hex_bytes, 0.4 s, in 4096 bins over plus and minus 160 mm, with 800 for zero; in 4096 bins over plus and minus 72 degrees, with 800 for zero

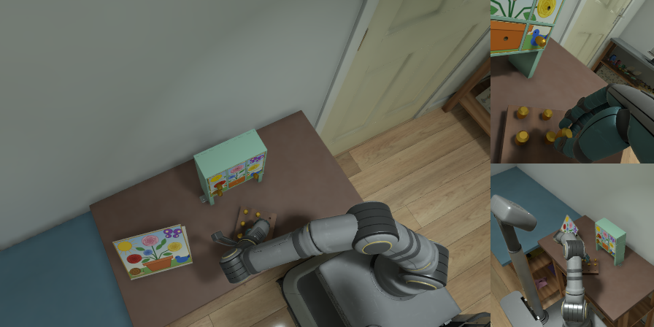R 48 1023 251, -12 96 26, 76 -8 65, 8, tips 13 29 104, 20 50 105, 5 50 105. Base. Camera 1098, 2 91 41, 100 -2 0

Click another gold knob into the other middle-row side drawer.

A28A2D744707B51811FFF800800800800800800800800800800800800
